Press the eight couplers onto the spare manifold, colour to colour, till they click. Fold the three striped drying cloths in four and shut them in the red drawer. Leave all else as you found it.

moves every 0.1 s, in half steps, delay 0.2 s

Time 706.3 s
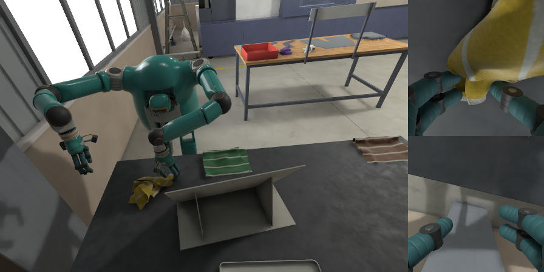C538 R368638394501600497533497406050t500466645i512533646m488533646e319583452 L445674405503600499406503533027t500523645i512477646m488479646e509602440

Lt500495500i500504500m500505500
Lt500495500i500504500m500505500
Lt500495500i500504500m500505500
Lt500495500i500504500m500505500
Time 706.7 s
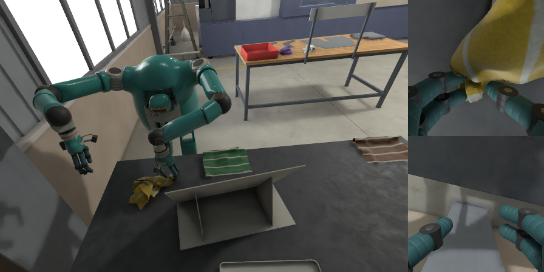C538 R368637394501600497533497406050t500466645i512533646m488533646e319583452 L445674405503600499406503533018t500518646i512481646m488484646e509602440

L502508500t500495500i500504500m500505500
Lt500495500i500504500m500505500
Lt500495500i500504500m500505500
L504508500t500494500i500505500m500505500
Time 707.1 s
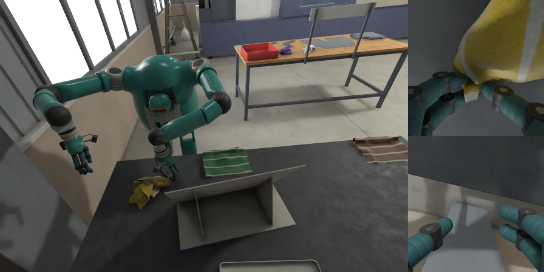C538 R368637394501600497533497406050t500466645i512533646m488533646e319583452 L445674405503600499406503533009t500514646i512485646m488489647e509602440

Lt500494500i500505500m500505500
Lt500494500i500505500m500506500
Lt500498499i500506499m500506499
Li500507499m500507499
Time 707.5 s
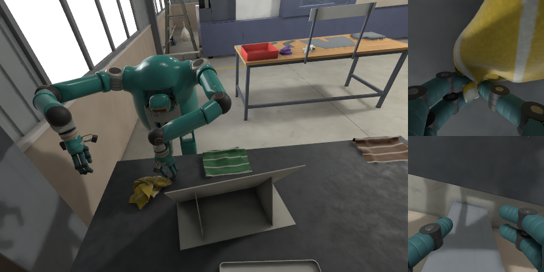C538 R368638394501600497533497406050t500466645i512533646m488533646e319583452 L445673405503600499406503533003t500511647i512488647m488493648e509602440

Li500507499m500502499
Li500506499
Lt500498499i500506499
Lt500495498i500503499m500504499
Lt500491496i500506497m500507497
Lt500483492i500512494m500514494
Lt500474485i500519490m500520489
Lt500471482i500522488m500523487
hold
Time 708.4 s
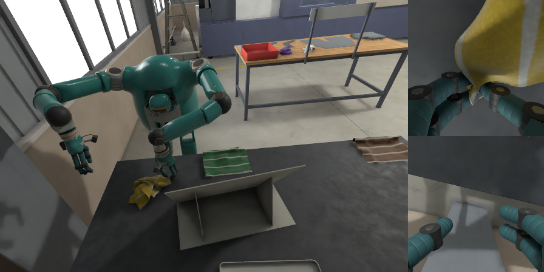C538 R368638394501600497533497406050t500466645i512533646m488533646e319583452 L446674405503600499406503533000t500511645i512492646m488497646e509602440

hold
Lt500473484
hold
L500500500500500500500
L500494500
L500486500502500498500
L500470502
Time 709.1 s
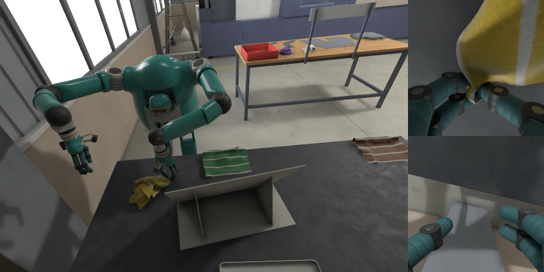C538 R368638394501600497533497406050t500466645i512533646m488533646e319583452 L446674405503600498406503533000t500508644i512493646m488499645e509602440

L498458504
L498452504500506500500
L496452504500514500500
L496454506500518500500
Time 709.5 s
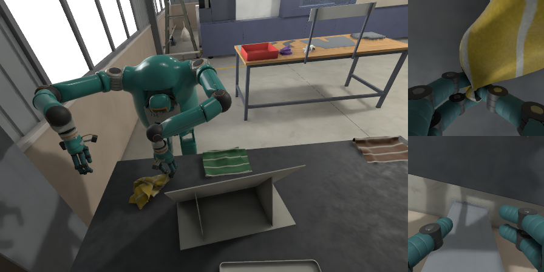C538 R368637394501600497533497406050t500466645i512533646m488533646e319583452 L445666405504600499406504534000t500508644i512493646m488499645e509597440

L496454506500518500500
L496452504502518500500
L494452504502518500500
L496452506500518500500
